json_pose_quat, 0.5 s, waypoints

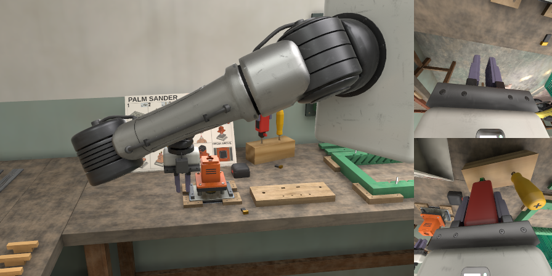R 617 -358 182, 1 -1 -100, -31 -95 0, 42. L 467 163 119, 0 0 -100, -60 -80 0, 15. Base. Camera -254 717 564, 70 -63 -32, -67 -74 -2
{"right": {"position": [0.617, -0.358, 0.182], "rotation": [0.002, 0.987, -0.158, 0.008], "gripper": 0.042}, "left": {"position": [0.467, 0.163, 0.119], "rotation": [0.000, -0.949, 0.316, 0.001], "gripper": 0.015}, "base": [0.000, 0.000, 0.000]}

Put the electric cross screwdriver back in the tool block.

{"right": {"position": [0.618, -0.358, 0.179], "gripper": 0.056}, "left": {"position": [0.468, 0.162, 0.119]}, "base": [0.000, 0.000, -0.001]}
